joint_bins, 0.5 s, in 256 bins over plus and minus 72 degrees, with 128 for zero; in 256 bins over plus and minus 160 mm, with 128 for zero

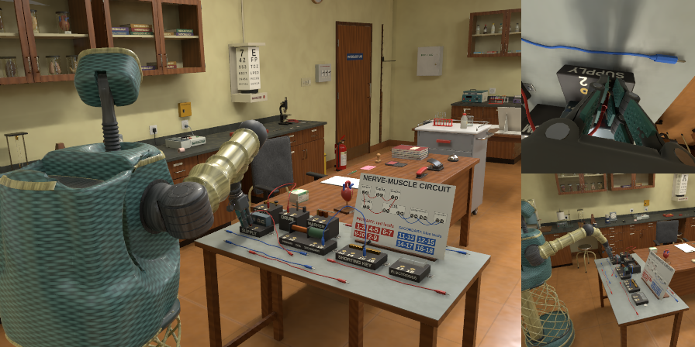R joints 107 -4 37 67 -68 -50 87, 931 73 60, 29 -15 -95, 43 90 -1, 10. Torso joints 680. Base. Camera -900 -942 817, 87 44 -24, 44 -90 -4

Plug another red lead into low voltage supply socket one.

130 128 128 129 129 128 128 0 128 128 128 128
